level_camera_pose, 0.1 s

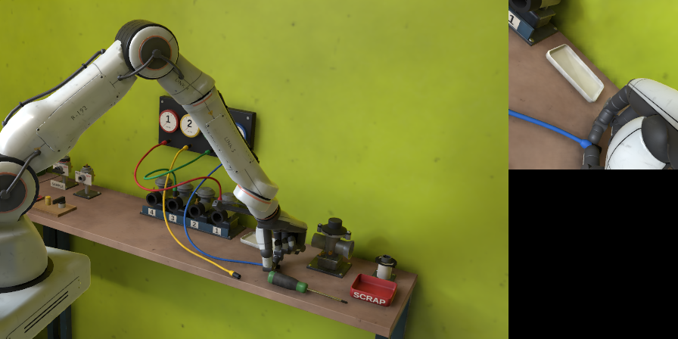R 111 719 1356, 12 99 -5, 44 -1 90, 0, tips 25 51 154, 28 77 157, 9 62 94, -14 58 84, -30 58 76. Base. Camera 724, 2 32 95, 100 -7 0
R528680589512599495544499590000t500500500i500500500m500500500r500500500l500500500 B500500500

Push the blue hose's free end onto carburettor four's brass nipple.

R527675589512599496544498590000t503523488i504477484m500500497r499501497l500501497
